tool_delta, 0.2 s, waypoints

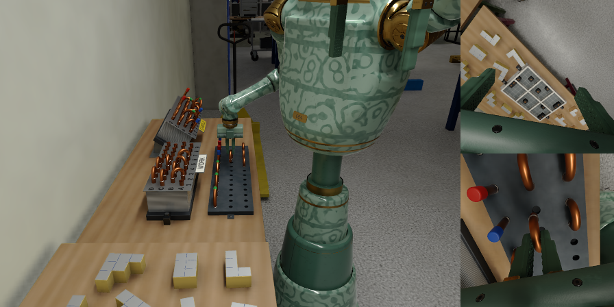R -11 658 1400, -1 100 0, 100 1 -2, 12. L 194 90 507, 0 100 0, 54 0 -84, 110. Base. Camera 727, -1 43 90, 100 2 0

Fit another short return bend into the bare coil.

R490481460500500500488 L500500500
